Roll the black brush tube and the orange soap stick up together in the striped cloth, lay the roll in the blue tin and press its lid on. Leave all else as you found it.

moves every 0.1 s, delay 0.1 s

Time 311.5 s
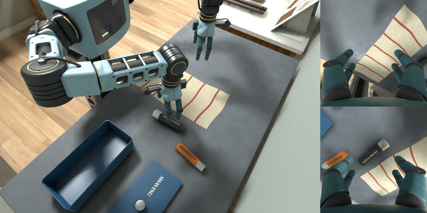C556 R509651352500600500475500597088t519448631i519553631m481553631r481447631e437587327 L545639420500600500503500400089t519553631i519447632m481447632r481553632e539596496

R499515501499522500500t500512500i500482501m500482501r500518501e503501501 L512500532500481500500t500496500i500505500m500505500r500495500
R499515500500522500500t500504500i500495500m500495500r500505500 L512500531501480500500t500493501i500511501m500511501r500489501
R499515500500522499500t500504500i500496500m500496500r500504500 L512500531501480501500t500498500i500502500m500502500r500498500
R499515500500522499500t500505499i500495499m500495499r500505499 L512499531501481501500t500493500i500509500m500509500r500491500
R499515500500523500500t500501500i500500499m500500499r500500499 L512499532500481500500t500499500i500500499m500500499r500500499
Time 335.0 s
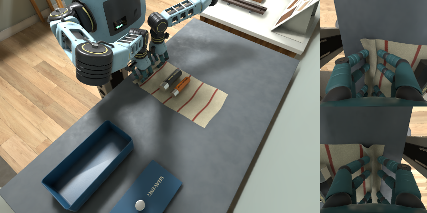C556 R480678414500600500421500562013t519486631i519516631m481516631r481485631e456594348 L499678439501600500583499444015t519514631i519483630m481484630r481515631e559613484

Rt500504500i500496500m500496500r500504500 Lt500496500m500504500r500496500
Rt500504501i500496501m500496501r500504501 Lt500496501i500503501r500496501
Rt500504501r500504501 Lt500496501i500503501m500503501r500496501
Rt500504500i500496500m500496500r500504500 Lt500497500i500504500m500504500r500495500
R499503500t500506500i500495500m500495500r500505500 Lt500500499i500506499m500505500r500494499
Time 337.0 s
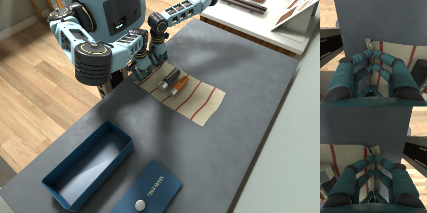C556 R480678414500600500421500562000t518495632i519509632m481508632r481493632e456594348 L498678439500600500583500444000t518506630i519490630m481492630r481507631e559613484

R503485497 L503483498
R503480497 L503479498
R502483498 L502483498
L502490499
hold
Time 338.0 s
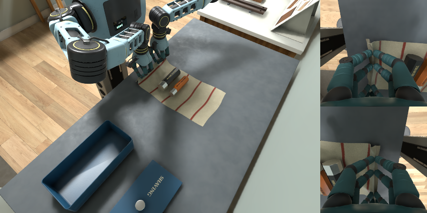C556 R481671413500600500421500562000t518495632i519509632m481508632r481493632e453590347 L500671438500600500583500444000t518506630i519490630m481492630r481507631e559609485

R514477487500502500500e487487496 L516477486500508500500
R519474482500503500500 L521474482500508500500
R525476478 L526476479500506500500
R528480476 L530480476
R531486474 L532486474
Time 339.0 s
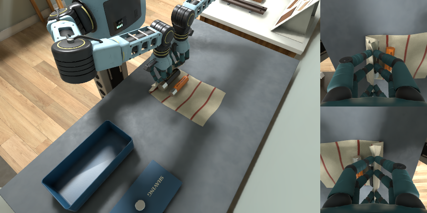C556 R503659395500600501423499564000t518495632i519509632m481508632r481493632e447587345 L522659419499600500577501436000t518506630i519490630m481492630r481507631e559602486

R526516478 L527516479
R524518479 L525518480
R523520479 L525520480
R524521479 L525521480
R521519481 L523519482
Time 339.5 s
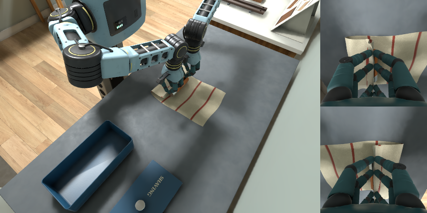C556 R514666385500600501423499564000t518495632i519509632m481508632r481493632e451592345 L534667409499600501577501436000t518506630i519490630m481492630r481507631e558605482

R517515486i500474485r500526484 L518515486i500521489m500521489r500478487
R509509492t500511493i500481490m500482490r500518489 L511509492t500492496i500515493m500514493r500485492
Rt500498497i500496496m500497496r500503496 Lt500503499i500503498m500502498r500499497
R500501499t500489499i500507499m500507499r500491499 Lt500510501i500494501m500492501r500509500
Rt500489500i500509500m500510500r500490500 Lt500512501i500492501m500491501r500510500
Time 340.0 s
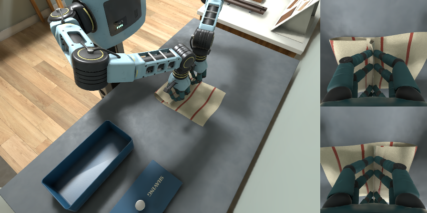C556 R520671380500600500423500564000t518493630i519508630m481508630r481493631e454596346 L540671404499600500577501436000t518507630i519491629m481492629r481508630e557608478

Rt500490501i500510501m500510501r500489501 Lm500490502r500510502
Rt500496501i500505501m500505501r500495501 Lt500503500m500495501r500505501
Ri500501500 Lm500499500r500501500
R499500501t500501500
hold
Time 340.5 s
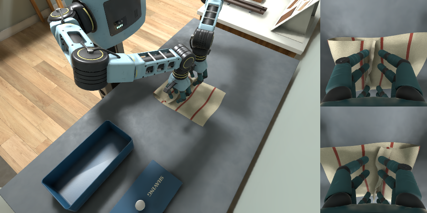C556 R520671380500600500423500564019t518482631i519517631m481518631r481482631e454596346 L540672404500600500577500436018t518517631i519483631m481483631r481517631e557608478

Rm500499500 L499500501
hold
hold
hold
R504496498t500499500i500501500m500502500r500499499 L503496497t500501500i500499500m500498500r500502500
R509492494t500497500i500503500m500503500r500497499 L509492493t500503500i500497500m500497500r500504500
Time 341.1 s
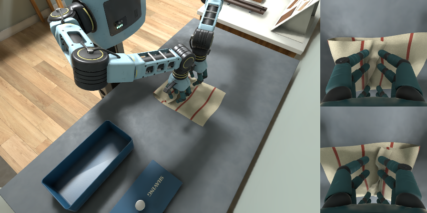C556 R520672380500600500423500564018t518483631i519517631m481517631r481482632e454596346 L540672404500600500577500436018t518517631i519483631m481483631r481517631e557608478

R516490488m500503500 L515490487
R522491483t500497500i500503500m500503500r500497500e512498508 L521491483t500503500i500497500m500497500r500503500
R530496476 L529495476
R537501470t500498500i500503500m500503500r500498500 L537501470t500502500i500498500m500497500r500502500
R543506464t500498500m500502500 L543505464i500498500
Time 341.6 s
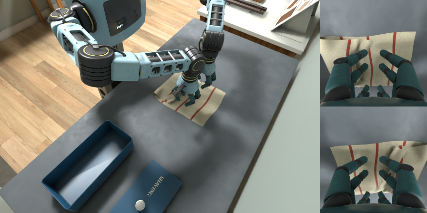C556 R528668374500600500423500564025t518479631i519520631m481521631r481479631e458595349 L547669398499600500577501436025t518521631i519479631m481479631r481521631e556607474

R545508462t500498500m500502500r500498500 L546507461t500502500i500498500r500502500
R539507467 L540506466
R530505475 L530505475
R516502486 L516503487
L507501495
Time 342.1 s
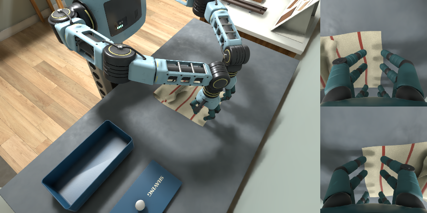C556 R545671359499600501423499564029t518477631i519523631m481523631r481477631e470602359 L565671383498600501577502436029t518523631i519477631m481477631r481523631e546609457

R501500499
hold
hold
hold
hold
L499499502
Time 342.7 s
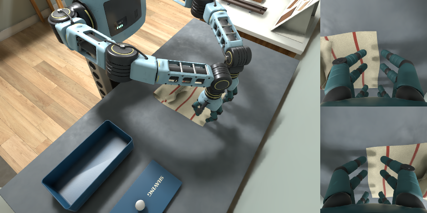C556 R547672357500600500423500564029t518477631i519523631m481523631r481477631e471603360 L567672381500600500577500436030t518523631i519477631m481477631r481523631e545610454

L499499503
hold
hold
hold
R496505503500499500500 L496503503500497500500
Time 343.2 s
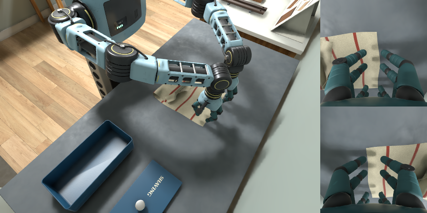C556 R547672357500600500423500564029t518477631i519523631m481523631r481477631e471603360 L567672381500600500577500436030t518523631i519477631m481477631r481523631e545610455

R494510505 L493508505500493500500
R494513506500498501500 L492511506500491499500
R495513504 L493512506500492500500
R497512503 L495513505500495500500
R498511502 L497513503
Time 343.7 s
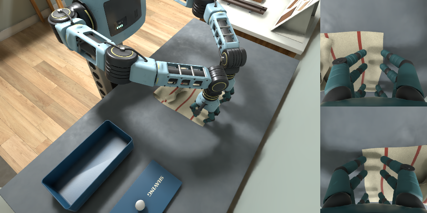C556 R546676359499600500422499563029t518477631i519523631m481523631r481477631e471605360 L565676383500600500583500444030t518523631i519477631m481477631r481523631e547611457

L498509502500499500500
R498503501 L499504501
L499502501
hold
R499502500500500500500
Rt500504500i500495500m500495500r500504500 Lt500496500i500504500m500504500r500496500
hold
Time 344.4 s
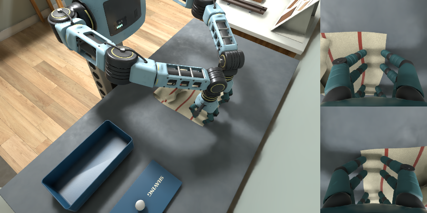C556 R545678359500600500422500563029t518477631i519523631m481522631r481477631e471606360 L565678383500600500584500445029t518523631i519477631m481478631r481523631e546613457

Rt500504500r500504500 Lt500496500i500504500
Rt500504500i500495500m500496500r500504500 Lt500496500i500504500m500504500r500496500
Rt500504500m500496500r500504500 Lt500496500i500504500m500504500
Rt500504500i500495500m500496500r500504500 Lt500496500i500504500r500496500
Rt500504500i500495500m500496500r500504500 Lt500496501i500504501m500504501r500496501
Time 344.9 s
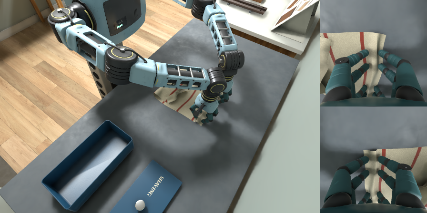C556 R545678359500600500422500563017t518483631i519516631m481517631r481482631e471606360 L565678383500600500584500445018t518517631i519482631m481483631r481518631e546613457

Rt500504500m500496500 Lt500496501i500504501
Rt500504500i500496500m500496500r500504500 Lt500496500i500504500m500504500r500496500
Rt500504500i500496500m500501500 Lt500495500i500505500m500505500r500495500
Rt500504500i500495500r500503500 Lt500495500i500506500m500505500r500495500
Rt500504500r500503501 Lt500495500m500505500r500495500
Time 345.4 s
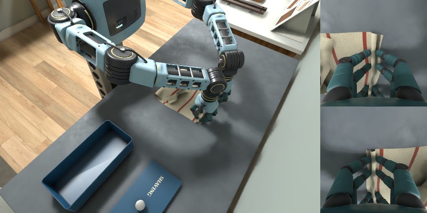C556 R545678359500600500422500563007t518488631i519512631m481513631r481488630e471606360 L565678383500600500584500445007t518511631i519487631m481488631r481512631e546613457

Rt500499500i500499499r500504500 Lt500499500i500503500m500505500r500495500
Rr500504500 Li500501499m500506500r500495500
Ri500499499r500505500 Lm500506499r500495500
Ri500499500 Lm500502499r500494500
Rm500501500r500505500 Lr500493499
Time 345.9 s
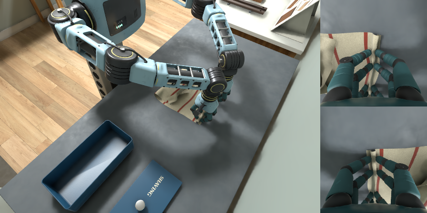C556 R545678359500600500422500563008t518488631i519512631m481515631r481491631e471606360 L564678383500600500583500445006t518510632i519488632m481492632r481508632e546612457

Rt500504499i500494498m500494498r500505498 Lt500495498i500507498m500507497r500494497
Rt500510496i500485493m500484494r500513493 Lt500489495i500516493m500517492r500486492
Rt500515493i500477488m500475489r500521487 Lt500484492i500523488m500526486r500478486
Rt500515492i500476487m500475488r500522486 Lt500485492i500522488m500527485r500476485
Ri500477488m500479490r500520488
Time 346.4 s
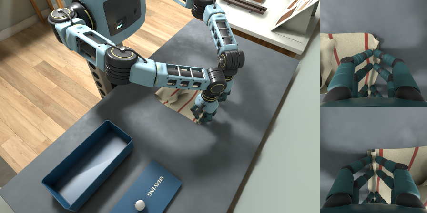C556 R546678359500600500422500563005t518490630i519511631m481515631r481494631e471606360 L565678383500600500584500445000t518507630i519491630m481491632r481506631e546613457

Rt501512494
hold
hold
hold
R499500500 L500501501
R498493502 L498495502
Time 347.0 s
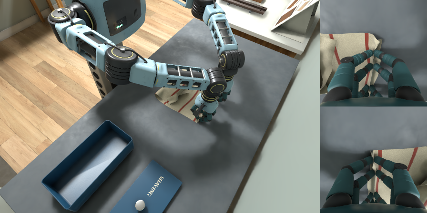C556 R545678359500600500422500563000t518492629i519508630m481511630r481496629e471606360 L565678383500600499584500445000t518507630i519492630m481492631r481506631e547613457

R496486503 L496487503
R495480504 L495481504
R494479504 L495480505
R496485503 L496485504
hold
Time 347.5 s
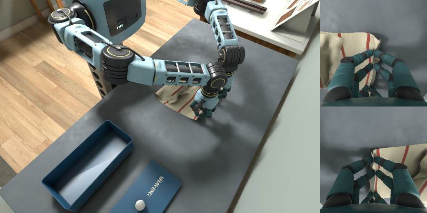C556 R544672360500600500422500563000t518492629i519508630m481511630r481496629e469603358 L563673384500600500583500445000t518507630i519492630m481493631r481507631e548610459

L499498502
hold
hold
hold
R493492506 L494491506500502500500
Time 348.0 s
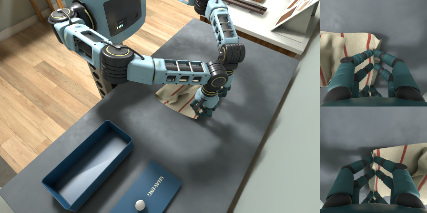C556 R544671360500600500422500563000t518492629i519508630m481511630r481496629e469602357 L563671385500600500583500445000t518507630i519492630m481493631r481507632e549609460

R487483511 L489483510500504500500
R479473517500501500500 L481472516500507500500
R473466522500502500500 L475465521500508500500
R468464526 L469463527500507501500
R465466529 L466466530501505501500
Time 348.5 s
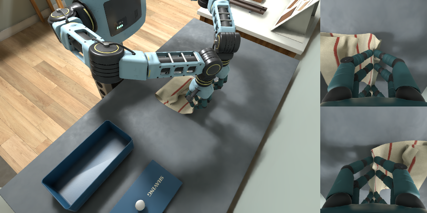C556 R538664365500600500423500563000t518492629i519508630m481511630r481496629e463596353 L558664389501600500580499440000t518507630i519492630m481493631r481507632e552605466

R462472531e477478489 L463473532501503501500e510485525
R459478533 L461479533
R457487535 L458488535
R456495536 L457496536
R457505536 L457505537
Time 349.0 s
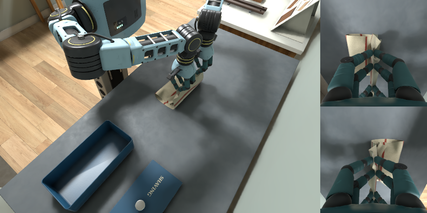C556 R520652380501600499423501564000t518492629i519508630m481511630r481496629e453587348 L540652404501600499577499436000t518507630i519492630m481493631r481507632e557599478

R458512534 L459512535
R462518531 L463518531
R467522527 L468522527
R472526522 L474526523
R476528519 L477527520
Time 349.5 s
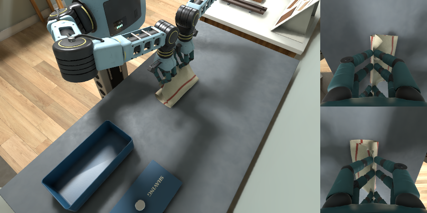C556 R506658393501600499423501564000t518492629i519508630m481511630r481496629e448587345 L525658416501600500577499436000t518507630i519492630m481493631r481507632e559602485

R480528516 L480528517
R482527514 L483527515
R485525512e506508501 L486526512
R488522510t500511495m500480490e506505502 L489522510t500486492i500521488
R492515506t500507497i500486493m500486493r500512493e504504501 L493515507t500491495i500515492m500517490r500482490
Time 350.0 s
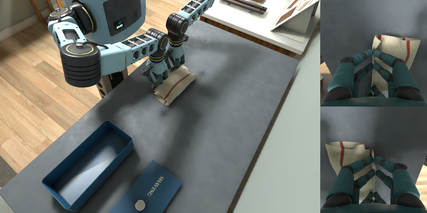C556 R497670400500600500423500564000t518492629i519508630m481511630r481496629e450591345 L517670424500600500577500436000t518507630i519492630m481493631r481507632e559607486

Rt500498500i500499499m500497499r500498499 Lt500502499i500502498m500502497r500498497
R498502501t500491502i500508501m500505501r500488501 Lt500509501i500492501m500491500r500509500
Rt500490502i500510502m500506502r500487502 Lt500510501i500490501m500490500r500511500
Ri500509502m500507502r500489502 Lm500490501
Rt500497501m500503501r500495501 Li500496501m500495500r500505500
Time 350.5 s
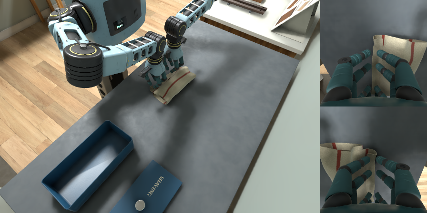C556 R495673401500600500423500564014t518484631i519515631m481515631r481486631e451592345 L516673425500600500577500436014t518516631i519485631m481486631r481515631e559609487

Ri500501500 Lr500501500
Rt500501500
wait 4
L499500500
hold
hold
R496496503t500498500i500502500m500502500r500498500 L496497502t500501500i500499500m500499500r500501500
R493492505t500496500i500504500m500505500r500496500 L493493504t500503500i500496500m500497500r500504500
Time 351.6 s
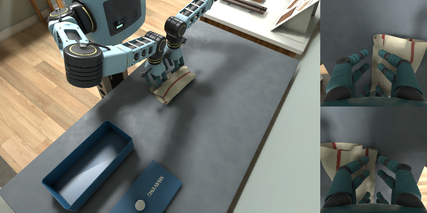C556 R495673401500600500423500564017t518483631i519517631m481517631r481483631e451592345 L516673425500600500577500436018t518518631i519483631m481483631r481517631e559609487

R492486506500501499500i500504500m500504500 L491488505
R494481505t500495500i500505500m500505500r500495500 L492483505t500505500i500495500m500495500r500505500
R498477503i500504500m500504500r500496500 L496479503
R503476500t500495500i500505500m500505500r500495500 L501476501t500505500i500495500m500495500r500505500
R508479499i500504500m500504500r500496500 L509476504
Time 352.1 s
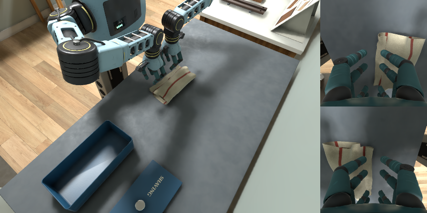C556 R493666403501600500424501565030t518477631i519523631m481523631r481477631e449589345 L513667426500600500577500436029t518523631i519478631m481477631r481523631e559607487

R513484498t500495500i500505500m500505500r500495500 L518475509t500504500i500495500m500495500r500504500
R516490499i500504500m500504500r500496500 L534477518m500497500r500503500
R519494500t500495500i500505500m500505500r500495500 L547479527t500504500i500496500m500496500r500504500
R521497500i500505500m500504500r500496500 L556481534
R522499500t500495500i500505500m500505500r500495500 L559483536t500503500i500496500m500496500r500504500e493494562
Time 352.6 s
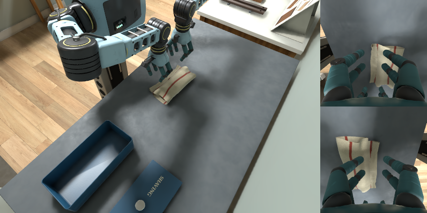C556 R500660402500600500424500565043t518470631i519529631m481529631r481471631e450587346 L526657433499600500577500436040t518529631i519472631m481472631r481528631e560602498

R523500499i500505500m500505500r500495500 L558483535t500502500e489493554
R524500498t500495500i500505500m500506500r500494500 L554484532t500502500m500497500r500503500
R524500498t500496500i500505500 L543487526
R524499498t500495500i500505500m500505500r500495500 L531490519
R523499499t500496500i500504500m500504500r500496500 L517494511
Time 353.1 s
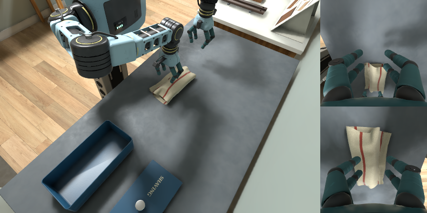C556 R511660401500600500424500565056t518464631i519536631m481536631r481464631e456589350 L549650446499600500577500436046t518532631i519469631m481468631r481532631e556601521

R522499498t500496500i500504500m500504500r500495500 L507497505
R518500499i500503500m500503500r500497500
R513500499
hold
R502499499
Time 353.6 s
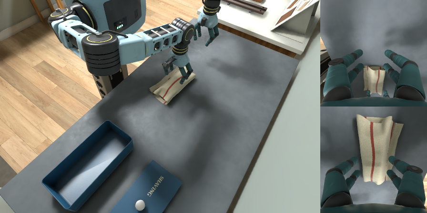C556 R520660401500600500424500565065t518459631i519540631m481540631r481460631e461590353 L553649448500600500577500436046t518532631i519469631m481468631r481532631e555601524

hold
hold
R499500500
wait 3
L498499499
hold
hold
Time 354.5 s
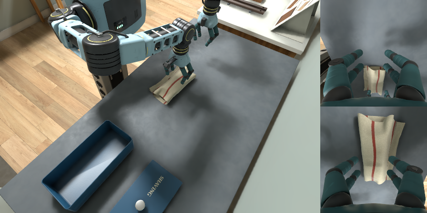C556 R520660401500600500424500565065t518459631i519541631m481541631r481460631e462590353 L553649448500600500577500436046t518532631i519469631m481468631r481532631e555601524

hold
R498501500t500498500i500502500m500502500r500498500
R498503501t500496500i500505500m500505500r500495500
R498506502
R499507502t500495500i500506500m500506500r500494500
R499508502
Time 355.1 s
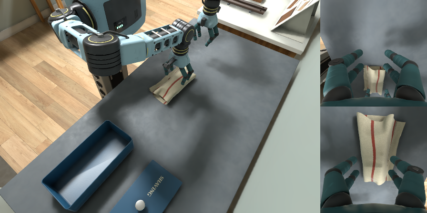C556 R520662401500600500424500565072t518456631i519544631m481544631r481456631e462590353 L553649448500600500577500436046t518532631i519469631m481468631r481532631e555601524

R499509502t500495500i500505500m500505500r500495500
R498509502500500500500r500496500e503501502
R498510502t500496500i500504500m500504500r500496500
R498516501
R499522501t500497500i500503500m500503500r500497500
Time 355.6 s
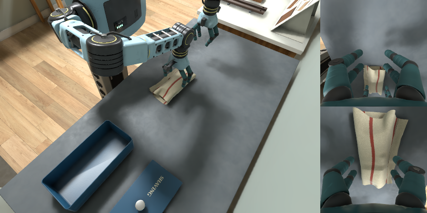C556 R520666402500600500424500565084t518449631i519550631m481550631r481450631e463591354 L553649448500600500577500436046t518532631i519469631m481468631r481532631e555600524

R499526501
R499526500
R498518500
hold
R498502500
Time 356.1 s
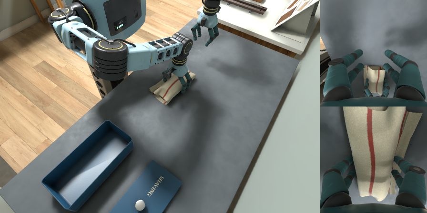C556 R520676402500600500424500565089t518447631i519552631m481552631r481447631e465596355 L553649448500600500577500436046t518532631i519469631m481468631r481532631e555600524

Rt500504500i500496500m500496500r500504500
hold
Rt500504500i500496500
Rt500504500i500496500m500496500r500504500
Rt500504500i500496500m500496500r500504500
Rt500504500i500496500m500496500r500504500
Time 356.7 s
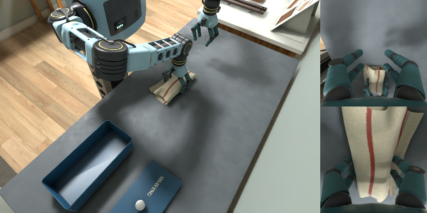C556 R520676402500600500424500565081t518451631i519549631m481549631r481451631e465597355 L553649448500600500577500436046t518532631i519469631m481468631r481532631e555600524

Rt500504500i500496500m500496500r500504500
Rt500504500i500496500m500496500r500504500
Rt500504500i500496500m500496500r500504500
Rt500504500i500496500m500496500r500504500
Rt500504500i500495500m500496500r500504500
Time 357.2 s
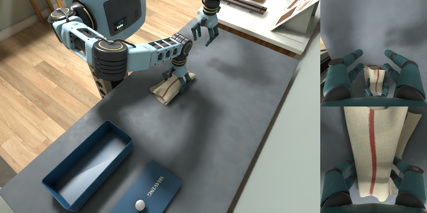C556 R520676402500600500424500565069t518458631i519544631m481543631r481456631e465597355 L553649448500600500577500436046t518532631i519469631m481468631r481532631e555600524

Rt500504500m500496500r500505500
Rt500504500
hold
Rt500505500
Rt501500500
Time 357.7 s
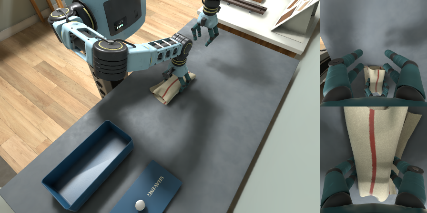C556 R520676402500600500424500565068t518459631i519543631m481542631r481457631e465596355 L553649448500600500577500436046t518532631i519469631m481468631r481532631e555600524

Ri500500499m500501500
Rt500503500i500495500m500496500r500505500
Rt500509499i500487499m500487499r500513499
Rt500514498i500479498m500479497r500521497
Rt500515498i500477498m500477497r500522497
Rt500515498i500476497m500476497r500522497
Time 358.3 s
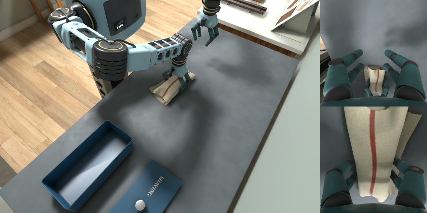C556 R520676402500600500424500565066t519460631i519543631m481542631r481460631e465597355 L553649448500600500577500436046t518532631i519469631m481468631r481532631e555600524

Rt500515498
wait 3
R499489500
R499477500
R499463500
R499453500
R498447500
